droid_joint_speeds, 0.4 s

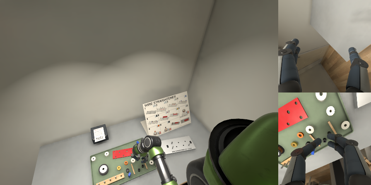R joints 14 -10 104 35 -79 113, 432 -245 887, -1 -2 -100, -62 -78 2, 15, tips 0 -17 145, 12 15 146, -12 15 146. L joints 10 -25 138 0 -105 0, 401 277 1037, 73 13 -67, -66 -12 -74, 126, tips 0 75 145, 12 -74 147, -12 -74 147. Torso joints 755. Base. Camera 105 -44 1771, 67 -39 -63, -51 -86 0

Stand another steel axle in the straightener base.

[-0.80, -0.05, 0.04, -0.44, 0.55, 0.97, 0.88, 0.000, 0.000, 0.000, 0.000, 0.000, 0.000, 0.000, 0.000, 0.000, 0.00, 0.00, 0.00, 0.00, 0.00, 0.00, 0.00, 0.000, 0.000, 0.000, 0.000, 0.000, 0.000, 0.000, 0.000, 0.000, 0.000, 0.000, 0.000, 0.000]
